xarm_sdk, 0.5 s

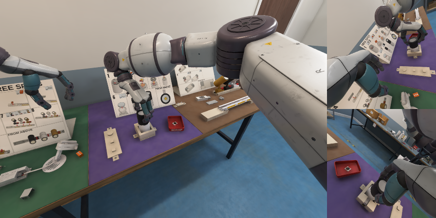R 728 1 922, 0 -1 -100, -86 -51 1, 49, tips 21 23 153, 34 92 154, 9 91 154. L 729 314 1034, -1 0 -100, -81 58 0, 55, tips 22 -20 153, 33 -95 155, 9 -95 155. Base. Camera 262 -15 1261, 82 -15 -56, -18 -98 0
right.set_servo_cartesian([728.1, 0.5, 922.3, 179.6, -0.4, -59.1])
right.set_gripper_position(347)
right.move_thumb(21.4, 22.7, 153.2)
right.move_index(33.6, 91.9, 154.2)
right.move_middle(8.9, 91.4, 154.4)
left.set_servo_cartesian([729.1, 314.4, 1034.2, 179.8, -0.4, -125.6])
left.set_gripper_position(390)
left.move_thumb(21.8, -20.3, 153.2)
left.move_index(33.5, -95.3, 154.9)
left.move_middle(9.0, -95.4, 154.8)
base.move(0.0, 0.0, 0.0)

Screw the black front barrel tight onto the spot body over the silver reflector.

right.set_servo_cartesian([727.6, -0.7, 922.5, 179.8, -0.2, -123.0])
right.set_gripper_position(243)
right.move_thumb(23.5, 42.2, 149.9)
right.move_index(32.5, 83.5, 153.4)
right.move_middle(8.2, 82.1, 152.4)
left.set_servo_cartesian([728.7, 314.0, 1034.6, 179.8, -0.4, -125.6])
left.move_thumb(21.7, -20.5, 153.2)
left.move_index(33.5, -95.7, 154.5)
left.move_middle(8.9, -96.1, 154.3)
base.move(0.0, -0.1, 0.0)
